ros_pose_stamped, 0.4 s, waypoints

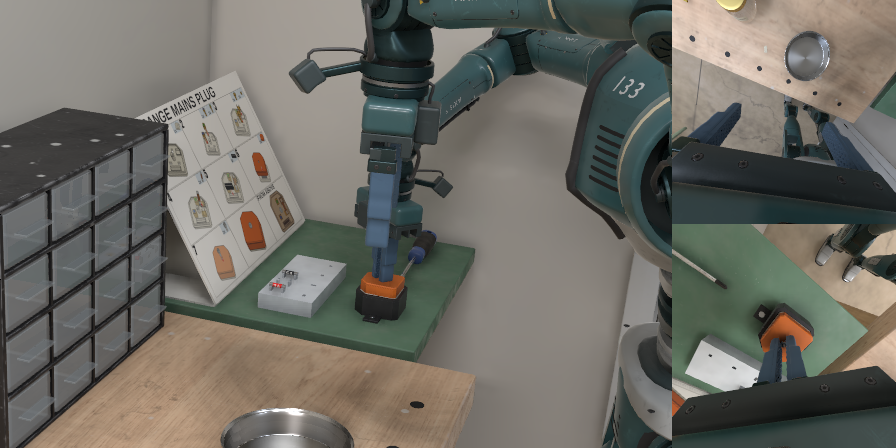R 388 -283 63, 0 0 -100, -64 77 0, 8. L 364 262 341, 0 0 -100, 0 -100 0, 110. Base. Camera 304 1292 694, 10 -94 -34, -99 -13 7
right_pose: {position: {x: 0.3876, y: -0.2833, z: 0.0625}, orientation: {x: 0.339, y: -0.941, z: 0.001, w: 0.000}}
right_gripper: {position: 0.0079}
left_pose: {position: {x: 0.3638, y: 0.2616, z: 0.3414}, orientation: {x: -1.000, y: -0.001, z: -0.001, w: 0.000}}
left_gripper: {position: 0.1100}
base: {forward: 0.0000, left: 0.0000, turn_left: 0.000}

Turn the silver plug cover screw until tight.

right_pose: {position: {x: 0.3883, y: -0.2832, z: 0.0616}, orientation: {x: -0.094, y: -0.996, z: 0.002, w: -0.006}}
right_gripper: {position: 0.0000}
left_pose: {position: {x: 0.3643, y: 0.2617, z: 0.3412}, orientation: {x: -1.000, y: -0.001, z: 0.000, w: 0.000}}
base: {forward: -0.0002, left: -0.0001, turn_left: 0.000}
